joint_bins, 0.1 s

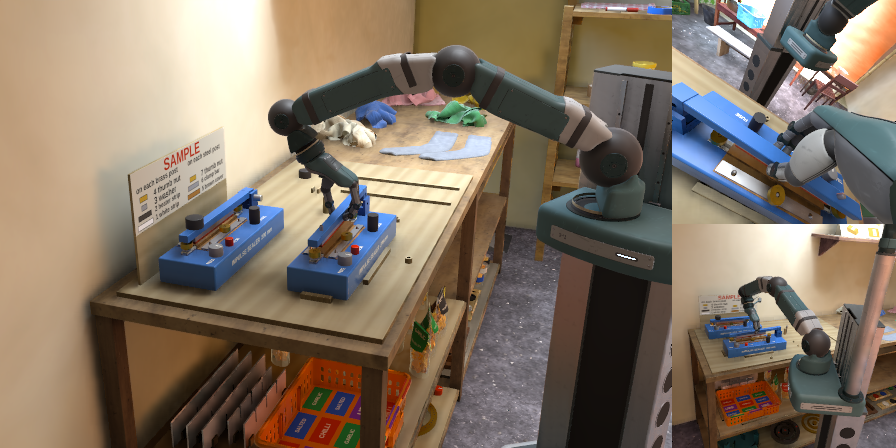R joints 55 57 57 102 -166, 346 -450 128, -12 -9 -99, -40 91 -4, 16, tips 15 29 125, 24 59 125, 7 61 125. Torso joints 642. Base. Camera 1385 645 701, -63 -68 -37, -73 68 1

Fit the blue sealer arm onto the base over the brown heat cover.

128 129 127 128 128 3 128 128 128 128 128 128 128 128 128 128 128 128 128
